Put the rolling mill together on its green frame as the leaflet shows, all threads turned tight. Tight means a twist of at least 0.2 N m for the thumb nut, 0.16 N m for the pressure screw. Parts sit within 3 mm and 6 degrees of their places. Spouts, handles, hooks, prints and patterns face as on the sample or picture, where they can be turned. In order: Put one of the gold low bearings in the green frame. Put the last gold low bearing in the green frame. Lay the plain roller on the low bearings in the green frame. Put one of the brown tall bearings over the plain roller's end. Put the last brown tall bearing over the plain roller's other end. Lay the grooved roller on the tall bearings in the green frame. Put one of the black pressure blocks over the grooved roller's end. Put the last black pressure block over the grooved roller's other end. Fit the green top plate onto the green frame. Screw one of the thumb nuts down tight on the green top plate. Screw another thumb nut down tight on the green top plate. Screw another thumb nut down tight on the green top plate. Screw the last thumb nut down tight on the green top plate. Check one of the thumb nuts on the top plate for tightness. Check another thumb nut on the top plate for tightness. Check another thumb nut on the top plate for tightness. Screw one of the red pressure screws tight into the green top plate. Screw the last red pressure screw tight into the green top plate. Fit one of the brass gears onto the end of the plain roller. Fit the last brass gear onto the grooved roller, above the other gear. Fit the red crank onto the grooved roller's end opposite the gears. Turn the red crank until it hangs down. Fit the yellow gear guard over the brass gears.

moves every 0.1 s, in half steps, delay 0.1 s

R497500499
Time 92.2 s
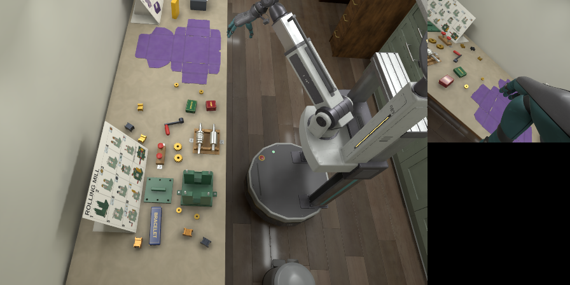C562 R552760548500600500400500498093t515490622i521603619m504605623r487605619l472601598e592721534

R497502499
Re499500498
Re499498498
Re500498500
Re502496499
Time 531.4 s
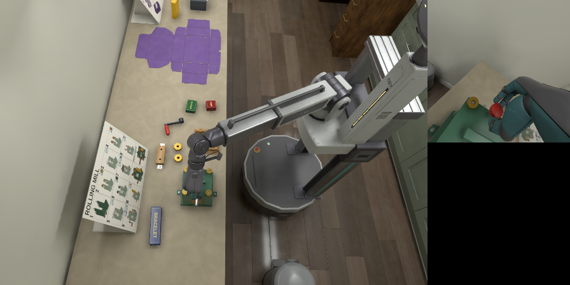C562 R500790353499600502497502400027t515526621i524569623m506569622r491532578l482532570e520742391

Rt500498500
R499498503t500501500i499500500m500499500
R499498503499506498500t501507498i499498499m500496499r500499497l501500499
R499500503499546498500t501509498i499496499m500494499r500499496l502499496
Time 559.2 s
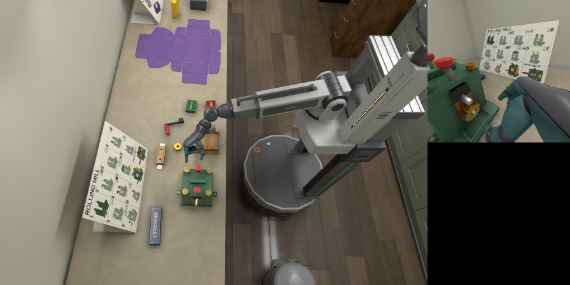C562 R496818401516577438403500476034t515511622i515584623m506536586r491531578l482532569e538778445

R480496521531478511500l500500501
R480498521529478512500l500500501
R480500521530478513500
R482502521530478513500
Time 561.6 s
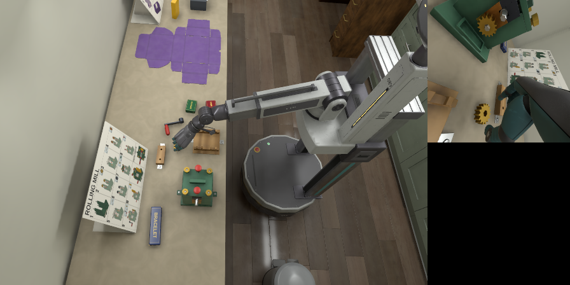C562 R477827425460588524450501413034t515511622i515584623m506536586r491531578l482532570e533778442

hold
hold
R500500500
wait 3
R499506503
R497514503498498501500
R495524504
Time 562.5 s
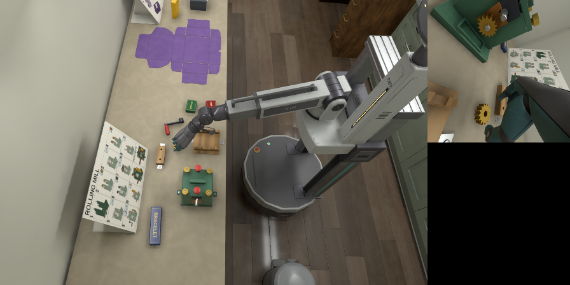C562 R477828425460588525450501413034t515511622i515584623m506536586r491531578l482532570e533778442

R494534506t500501500i500499500
R492536507t500504500i500496500
R491530505i500496500
R495520504t500505499i500495500r500500499
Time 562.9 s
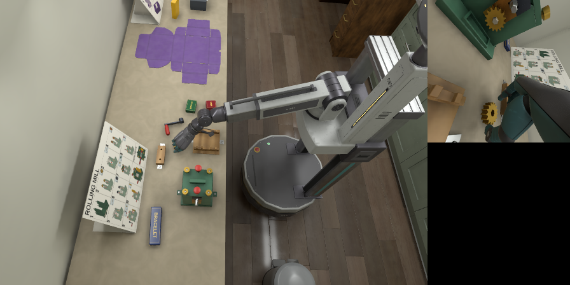C562 R476834426459588524451500413032t515512622i515583623m506536586r491531578l482532570e532783443

R497510503t500498500i500499500
R499504503t500500501
Rt501505500i501492500m500500499r500500499l501500499
Rt500499500i500498500m500500501r499500500l500500501
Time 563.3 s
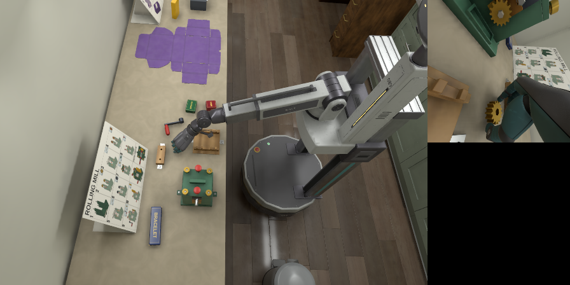C562 R476837426459588524451501413029t515514622i515579623m506536586r491531578l482532570e531786444

Rt500501500i499496500r499500500
Rt500502500i499496500r500500501l500500501
Rt500503500r501500500
Rt500504500i500493500
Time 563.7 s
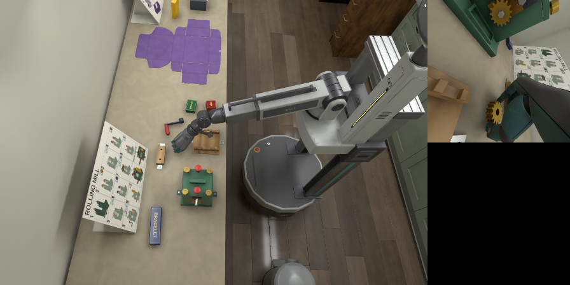C562 R476837426459588524451501413023t515517622i515574623m506536587r491531579l481532570e531786444

Rt500504500i500498500r500500499
Rt500501500i500497500
Rt501509498i502488498m500500498r500499498l501500499
Rt501518495i503479496m500498496r500499496l501499496
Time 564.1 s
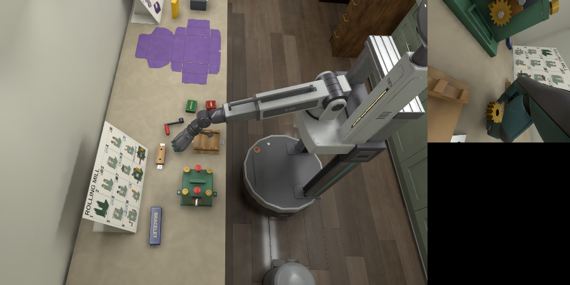C562 R476837426459588524451501413020t515519622i515571623m506536587r491531578l482532570e531786444

Rt502524493i504475494m500498496l502499496
R498498501i503477494m500498496r500499496l502499496
R498492501t502525493i503476494m500498496r500499496l502500496
R499484503t502524493m500498496r500499496l501499496
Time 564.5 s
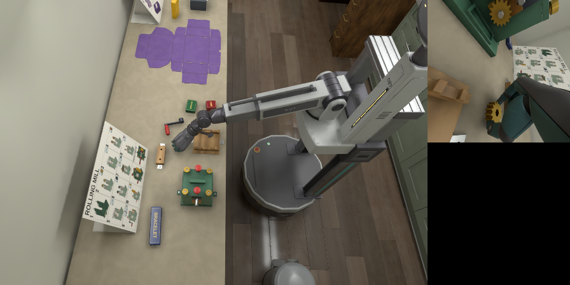C562 R476837426459588524451501413017t515519622i515568623m506534582r492530574l483531565e531786443

R501476502m500499496r500499496l501499496
R501474502m501499496r500499496l501499496
R500482500m501499496r500499496
Rm500499496r500499496
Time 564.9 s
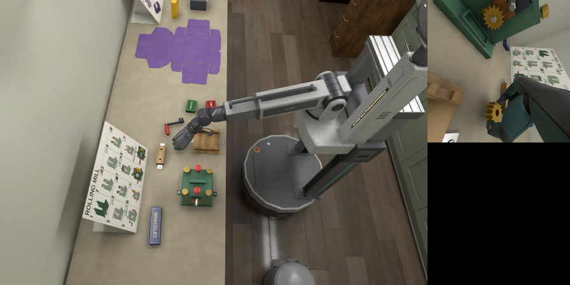C562 R476832426459588523451500413016t515520622i515569623m507532578r492529570l484530560e531782444

Rm500499496r500499496l500501499
R499500503
Rm500500497r500500497l500501499
hold
R499496503499502498500
R498490501496504495500m500501498r500501497
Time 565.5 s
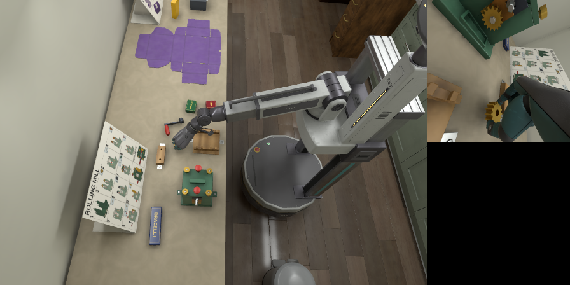C562 R476832426459588524451501413015t516520622i515569623m507532572r492528566l483531557e531782443

R500482500492510488500
R501474497487516481500
R505470496484518478500
R506468494482520477500
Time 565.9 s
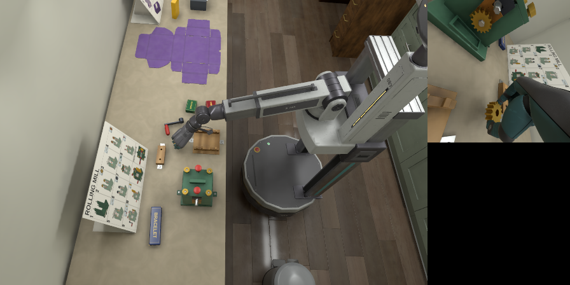C562 R476829426468592521445500417016t516520622i515569623m507533570r492529564l483531557e529778443

R510472491481522475500
R513474487479522475500
R517478488477520476500
R519480487478520478500
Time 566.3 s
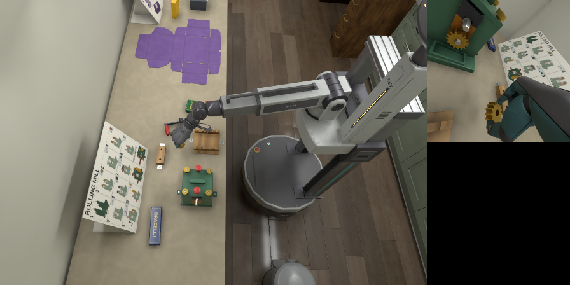C562 R479823423488599511432500426016t515520622i515569623m507533570r492529564l483531557e526771444

R520482485476522478500
R520484485476522478500
R520484485475522481500
R522486484475522481500
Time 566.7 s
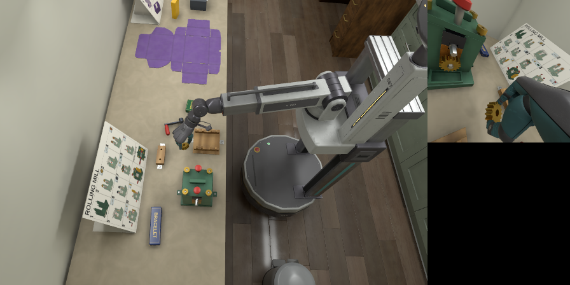C562 R484819419504600494421500438016t515520622i515569623m507533570r492529564l483531557e526768445

R523488486473522482500
R523488486474520483500
R522490484472520486500
R522490484472522486500
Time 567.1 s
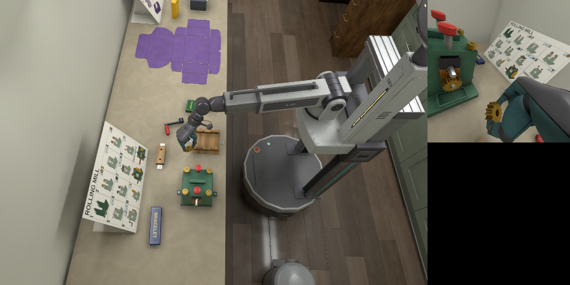C562 R489817415514596474413500452016t515520622i515569623m507533570r492529564l483531557e530768447

R522490484470522487500
R522492482471522488500
R521494480469522489500
R520494479470522491500
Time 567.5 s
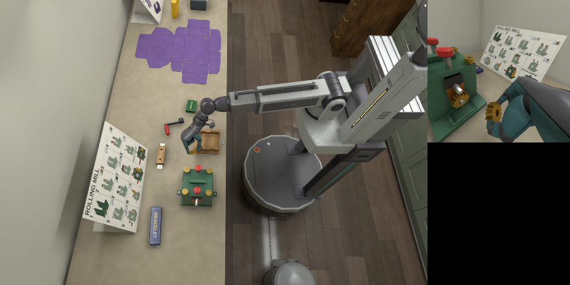C562 R494814410516586452406499466016t515520622i515569623m507533570r492529564l483531557e536771449

R520494479470522491500
R518494477468520494500
R515496476468520494500
R515498474469522495500
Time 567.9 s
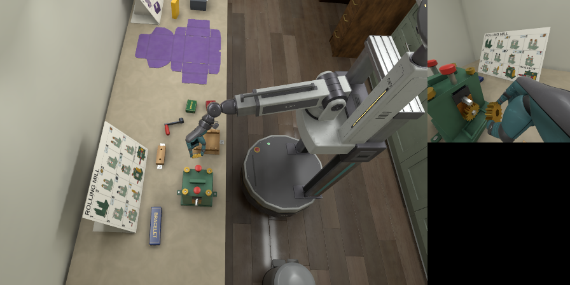C562 R499813404512572432402499482016t515520622i515569623m507533570r492529564l483531557e544776448

R512500473470522497500
R508500472470520497500
R505502477474516498500
R501502485481512500500
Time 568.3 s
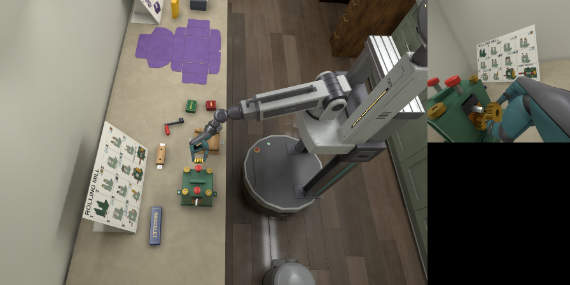C562 R501812397502555416400499498016t515520622i515569623m507533570r492529564l483531557e552783445

R499500492490508501500
hold
hold
hold
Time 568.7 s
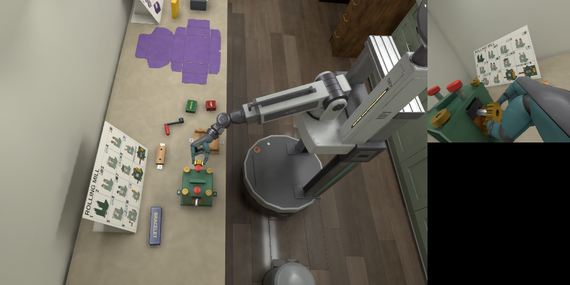C562 R501812394496547412400499504016t515520622i515569623m507533570r492529564l483531557e554786443

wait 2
R500500500496500493500
R499500498494502487500
R499500496
R499498496
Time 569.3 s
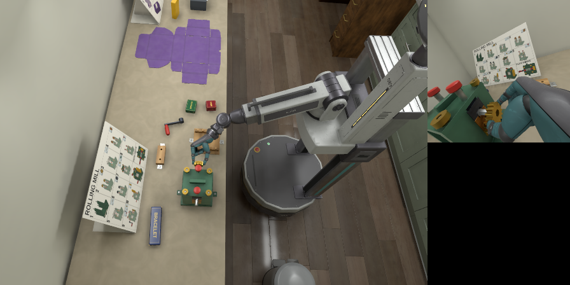C562 R501812394497545411400503504016t515520622i515569623m507533570r492529564l483531557e554786443

R498498494
R499498490
R498500488501500502500
R498500488
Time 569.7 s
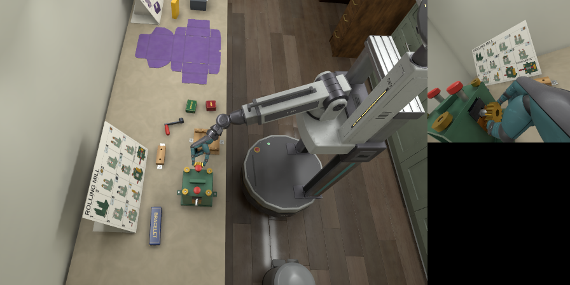C562 R501812392498545411400504505016t515520622i515569623m507533570r492529564l483531557e554785442

R499500492499500503500
R498500494
R499500496
hold
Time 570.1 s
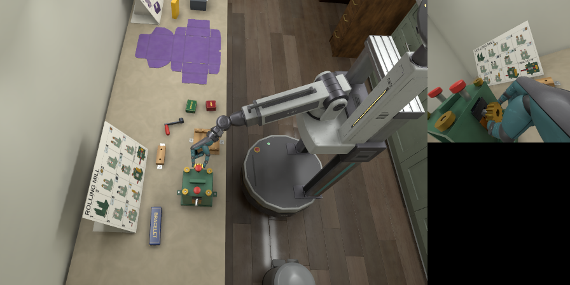C562 R501812390497545411400503505016t514520622i515569623m507533570r492529564l483531557e554786440

hold
R499500496
R498500494
R499500490
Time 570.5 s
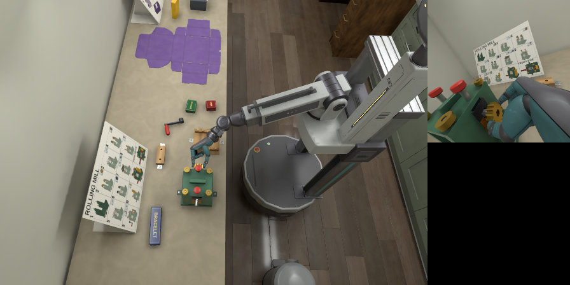C562 R501812390497545411400503505016t514520622i515569623m507533570r492529564l483531557e554786440

R499500485
R498500482
R498500482
R498500486
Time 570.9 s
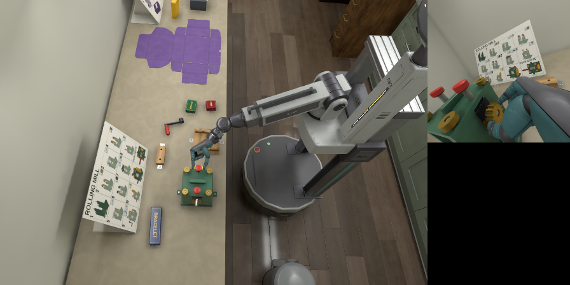C562 R501812387497545411400503505016t513520622i515569623m507533570r492529564l483531557e554786438

R499500490t506523494
hold
hold
hold
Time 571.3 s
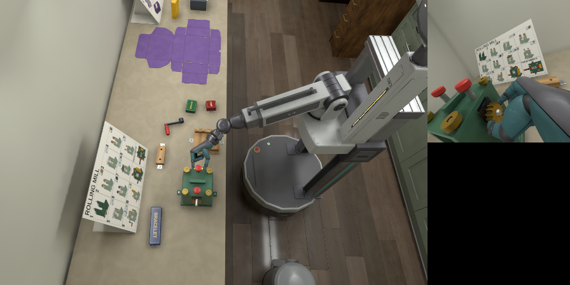C562 R501812386497545411400503505016t514520622i515569623m507533570r492529564l483531557e554786437

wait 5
R498500501t503512498i502487498r500500499
Rt499500500i500501500r500500501l499500500
Rt500499500r499500500l499500500
Rr500500499l501500500
Rt501500500i500501500r500500499l501500500
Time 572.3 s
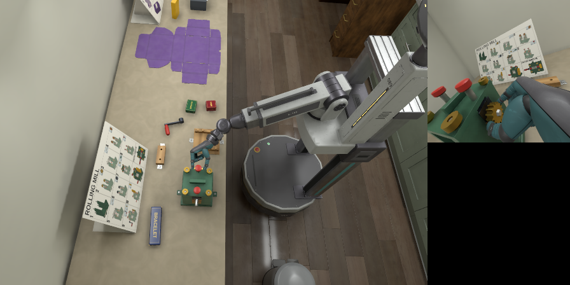C562 R501812386497545411400503505019t514518622i515571623m507533570r492529565l482531557e554786437

R499502504t500499500
R500500513t500495500i500505500m500500501r500500501l500500501
R499500523t500493500i500509500m500502505r499501505l500500506
R499500536t500493500i500510500m499501510r499501506l500500505
R499500540t500497500i500506500m499500509l500501509
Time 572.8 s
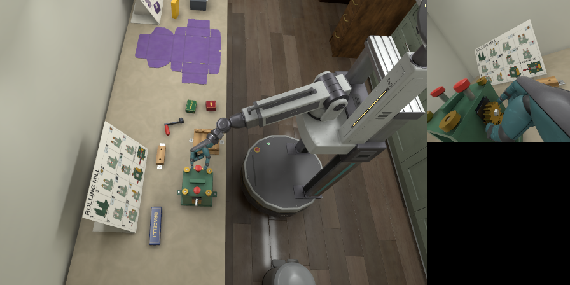C562 R501812388497545411400503505026t514514622i515576623m507533572r492529566l483531558e554786439

R499500528t500501500m499502509r500501503l500500504
R499500511m500503507r500501503l500500506
Rr500501503l500500505
Rm500501503r500501503
